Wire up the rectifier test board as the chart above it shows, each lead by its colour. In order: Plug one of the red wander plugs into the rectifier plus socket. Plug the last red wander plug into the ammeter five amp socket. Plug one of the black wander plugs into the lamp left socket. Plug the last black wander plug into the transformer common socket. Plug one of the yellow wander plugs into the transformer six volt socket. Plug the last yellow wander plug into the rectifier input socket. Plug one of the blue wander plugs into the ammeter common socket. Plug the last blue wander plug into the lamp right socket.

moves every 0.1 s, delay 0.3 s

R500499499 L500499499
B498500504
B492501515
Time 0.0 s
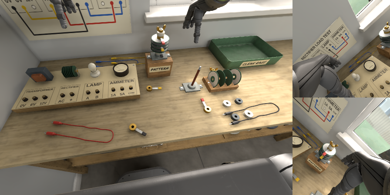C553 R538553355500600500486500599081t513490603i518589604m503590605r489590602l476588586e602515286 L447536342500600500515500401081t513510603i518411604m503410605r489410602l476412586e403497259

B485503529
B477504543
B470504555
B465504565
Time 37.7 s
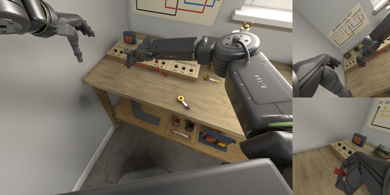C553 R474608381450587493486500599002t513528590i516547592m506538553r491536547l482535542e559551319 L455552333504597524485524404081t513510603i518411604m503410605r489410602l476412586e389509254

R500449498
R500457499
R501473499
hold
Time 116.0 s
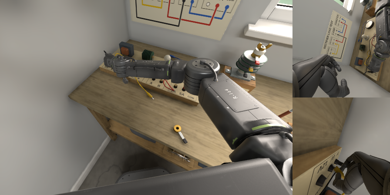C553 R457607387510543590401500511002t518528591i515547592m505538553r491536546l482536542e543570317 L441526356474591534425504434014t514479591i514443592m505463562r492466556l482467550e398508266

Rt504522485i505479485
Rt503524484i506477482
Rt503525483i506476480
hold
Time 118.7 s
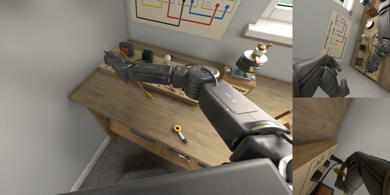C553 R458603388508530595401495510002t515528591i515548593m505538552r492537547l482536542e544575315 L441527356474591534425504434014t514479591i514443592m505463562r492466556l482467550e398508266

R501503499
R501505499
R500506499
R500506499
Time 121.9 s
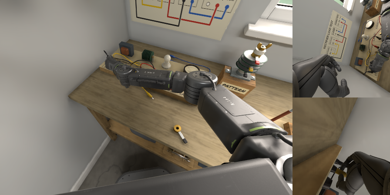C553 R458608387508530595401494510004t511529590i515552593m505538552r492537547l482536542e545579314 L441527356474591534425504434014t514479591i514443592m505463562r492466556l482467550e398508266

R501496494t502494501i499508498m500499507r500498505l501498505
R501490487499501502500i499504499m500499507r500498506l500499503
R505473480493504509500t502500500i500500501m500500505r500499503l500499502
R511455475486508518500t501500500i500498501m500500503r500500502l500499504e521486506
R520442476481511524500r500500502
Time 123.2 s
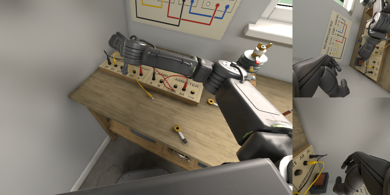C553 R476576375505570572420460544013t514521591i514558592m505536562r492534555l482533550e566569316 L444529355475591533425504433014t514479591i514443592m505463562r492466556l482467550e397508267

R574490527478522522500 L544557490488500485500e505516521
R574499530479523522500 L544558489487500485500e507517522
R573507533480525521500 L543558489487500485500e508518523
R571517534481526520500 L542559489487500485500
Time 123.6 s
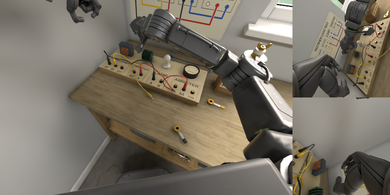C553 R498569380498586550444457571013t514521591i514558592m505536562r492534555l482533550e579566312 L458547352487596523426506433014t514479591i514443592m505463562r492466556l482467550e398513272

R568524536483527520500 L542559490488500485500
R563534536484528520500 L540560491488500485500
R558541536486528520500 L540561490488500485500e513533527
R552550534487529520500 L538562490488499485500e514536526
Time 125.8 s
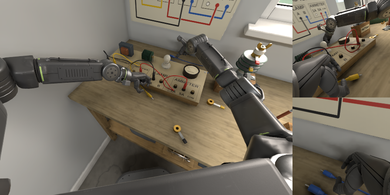C553 R549615412457587524549500587013t514521591i514558592m505536562r492534555l482533550e577582308 L499614342536592481431512428014t514479591i514443592m505463562r492466556l482467550e410549294

hold
L506505495503500507500
L510511491506499513500e536457512
L513515487508499518500e550446513
L512516486508500518500e544463510
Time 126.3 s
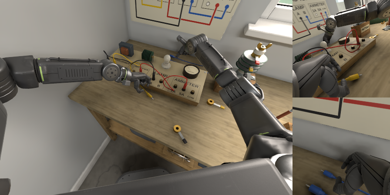C553 R549614412457587524549500587013t514521591i514558592m505536562r492534555l482533550e577582308 L499614342535592481431512428014t514479591i514443592m505463562r492466556l482467550e411548295

L508513489506500513500e527488507
L504511494i500499500e509505504
L501508497e503508503
hold
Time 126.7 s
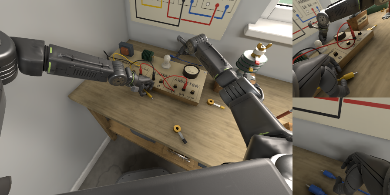C553 R549614412456587525549500587013t514521591i514558592m505536562r492534555l482533550e577582308 L502619339518598489430505429013t514479591i514443592m505463562r492466556l482467550e424535298

Li499498500
Li499497500
hold
hold
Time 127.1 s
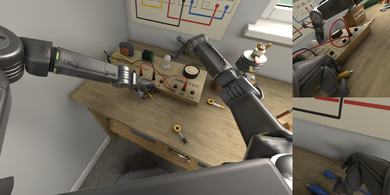C553 R549614413457587525549500587013t514521591i514558592m505536562r492534555l482533550e577582309 L503621339515599492430505429013t514479591i515444591m505463562r492466556l482467550e424537299

L500504498503500496500t500495500i500504501
L500504498508500492500
L499503498508499492500i501505500
Lt501497500i501506500
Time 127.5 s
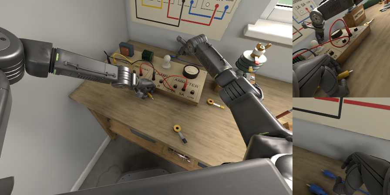C553 R549615413457587525549500587013t514521591i514558592m505536562r492534555l482533550e577582309 L503621339515599493430506429013t514479591i514444591m505463562r492466556l482467550e423539299

Li501505500
L499499498501500499500i500505500
Lt500499498i500504497
Lt501490494i502510493m500500498r500500498l500500498
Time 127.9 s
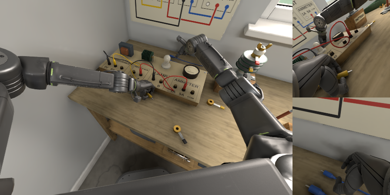C553 R549615412457587524549500587013t514521591i514558592m505536562r492534555l482533550e577582308 L503622338523597500431516429005t514474591i515450592m505463562r492466556l482467550e415549297

Lt502483490i504516488m500500497
Lt503482490i504516489r500500497
L500499499t503481489i504517489m500500497l500500498
Lr500500498
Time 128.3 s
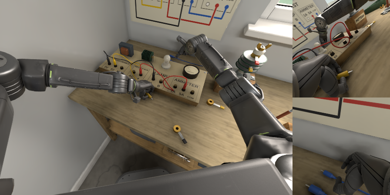C553 R549615412457587524549500587013t514521591i514558592m505536562r492534555l482533550e577582308 L503622338523597501431517430002t515473589i516453590m505463561r492466555l482467549e414549297

L500495499m500500497r500500498l501500498
L499491498r500500498l501499498
L497484497
L495478497m500500498r500500498l500500498
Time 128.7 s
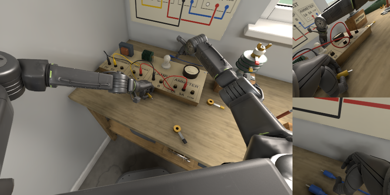C553 R549615412457587524549500587013t514521591i514558592m505536562r492534555l482533550e577582308 L503622338523597501431517429002t515472589i516453591m505463557r492466552l482467547e415549297

L493471497e498469495
L492469496m500500498r500500498l500500498
L494476497
hold
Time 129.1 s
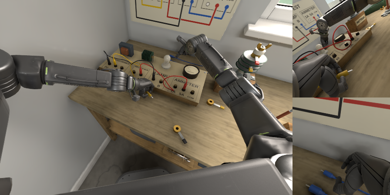C553 R549615412457587524549500587013t514521591i514558592m505536562r492534555l482533550e577582308 L502616338523597501431517429001t515472590i516453591m505463555r492466550l483466545e413543296

Lm500499499r499499499l500499499
hold
L499499499
hold
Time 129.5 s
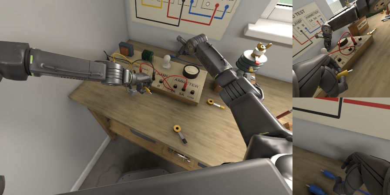C553 R549615412457587524549500587013t514521591i514558592m505536562r492534555l482533550e577582308 L501609337523597501431517429001t515472590i516453591m505463554r492466548l482466543e413537294

Lr500499499
L498495500504504500500
L495488502512510501500t502481489i504518488
L491481504519516502500
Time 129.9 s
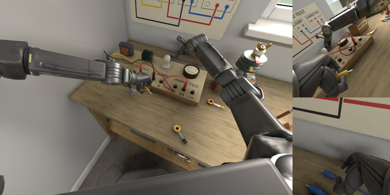C553 R549615412457587524549500587013t514521591i514558592m505536562r492534555l482533550e577582308 L500609337523597501431517430002t515472590i516453591m505462553r491465547l482465543e413536294

L488478507524519502500
L486479510525520503500
L485482512525521503500
L485484515525521503500
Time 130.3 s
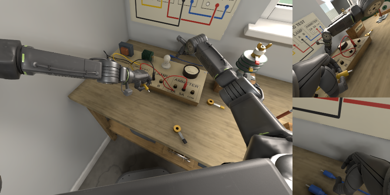C553 R549615412457587524549500587013t514521591i514558592m505536562r492534555l482533550e577582308 L498604339523596514422527444002t514472590i516453591m505462553r491465547l482465542e409535292

L485486517525521502500
L485488518526521502500
L485491519526521502500
L485493521526521503500
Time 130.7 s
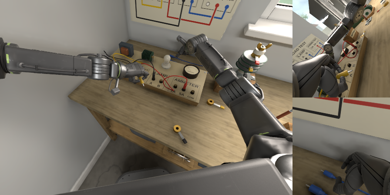C553 R549615412457587524549500587013t514521591i514558592m505536562r492534555l482533550e577582308 L494598345526590536410536474002t514472590i516453591m505462553r491465547l482465542e405533289

L486495522525521503500
L487497523525521503500
L488499524525521503500
L488502524525520502500
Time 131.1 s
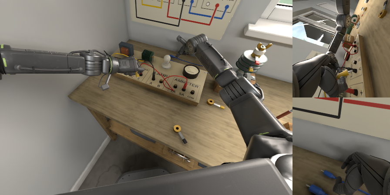C553 R549615412457587524549500587013t514521591i514558592m505536562r492534555l482533550e577582308 L489595353534577553407536507002t514472590i516453591m505462553r491465547l482465542e403536288

L490504525526520502500
L491507525526520502500
L494510525526520503500
L497515524524519503500
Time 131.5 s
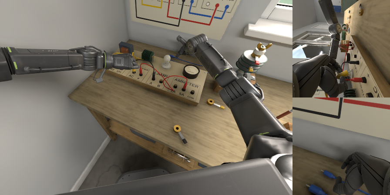C553 R549615412457587524549500587013t514521591i514558592m505536562r492534555l482533550e577582308 L486595362547561564412527539002t514472590i516453591m505462553r491465547l482465542e404542290

L501519523521517502500
L503518518516513502500
hold
L501504504
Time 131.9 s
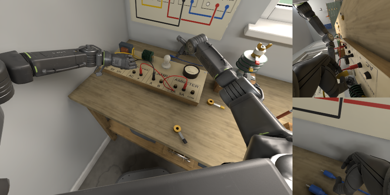C553 R549615412457587525549500587013t514521591i514558592m505536562r492534555l482533550e577582308 L485599370560544566423510563002t514472590i516453591m505462553r491465547l482465542e411552295

hold
L500499499501500500500
hold
hold
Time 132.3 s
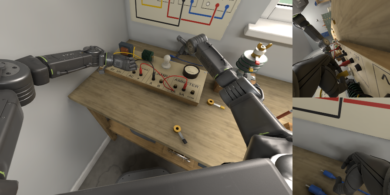C553 R549614412457587525549500587013t514521591i514558592m505536562r492534555l482533550e577582308 L486602373564540566427504568002t514472590i516453591m505462553r491465547l482465542e416556297

hold
L499501498499500500500
L499504498498500499500
L499506498497500499500
L499507498
L499507499
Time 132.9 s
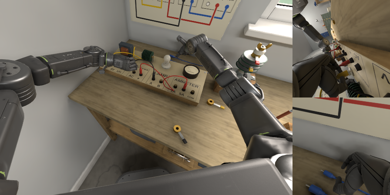C553 R549615412457587524549500587013t514521591i514558592m505536562r492534555l482533550e577582308 L486602373564540566427504569002t514472590i516453591m505462553r491465547l482465542e416557297

L499506499
L500506499
hold
L499498499
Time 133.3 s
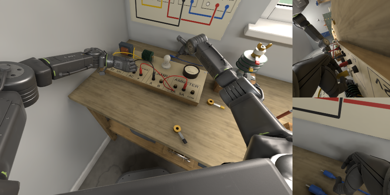C553 R549615412457587524549500587013t514521591i514558592m505536562r492534555l482533550e577582308 L486605373564541565427506568002t514472590i516453591m505462553r491465547l482465542e417558297

hold
hold
hold
hold
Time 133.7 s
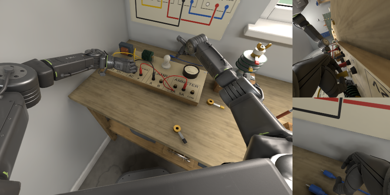C553 R549615413457587525549500587013t514521591i514558592m505536562r492534555l482533550e577582308 L486605373565541565427506568002t513472590i516453591m505462553r491465547l482465542e417559298

Lt504481488r500499500
L499501499t505478485i505521484
L499504499t505477485
L499506500499500499500
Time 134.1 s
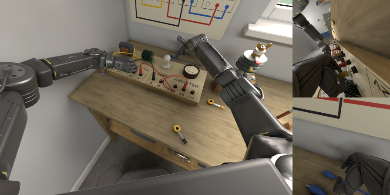C553 R549614412457587524549500587013t514521591i514558592m505536562r492534555l482533550e577582308 L486605373564541565427506568002t514472590i516453591m505462553r491465547l482465542e417558298

L499508500497500497500t504477484
L499510500496500495500t505477484
L499510500495500494500
L499511500495500495500
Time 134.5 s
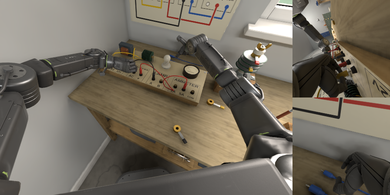C553 R549614413457587525549500587013t514521591i514558592m505536562r492534555l482533550e577582308 L485605374565541564427507568001t514471590i516453591m505462553r492464547l482465542e418560298

L499513500
L499513500
Lt505478485i505522483
hold
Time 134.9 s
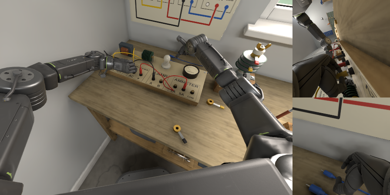C553 R549614413457587525549500587013t514521591i514558592m505536562r492534555l482533550e577582309 L485607374567540562428515568001t512471589i516453591m505462553r492464547l482465542e420564299

hold
hold
hold
L500502499t504489494i503513492
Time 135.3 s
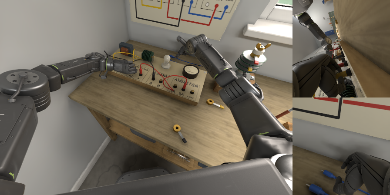C553 R549614413457587525549500587013t514521591i514558592m505536562r492534555l482533550e577582309 L485609374567540562428516568000t510470588i516452591m505462553r492464547l482465542e421564299

L500499499t501500500i500501500
L500498499t500501500i500499500
L500498499t500502500
Lt500502500i500500499
Lt500503500i500499500
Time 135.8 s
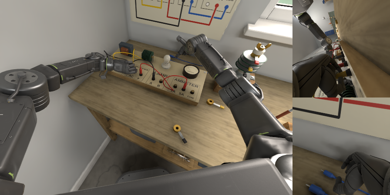C553 R549615413457587524549500587013t514521591i514558592m505536562r492534555l482533550e577582308 L485608374567541562428516568003t510471588i515450592m505462553r492464547l482465542e420564298

Lt501508501i499492500m500501503r500501503l500500502
L499499498t503507502i499491500m500500505l500501503
L495496494t503504502m500500505r500502506l501502505
L491490490500499500500i500498500m500500505r500500503l500501502
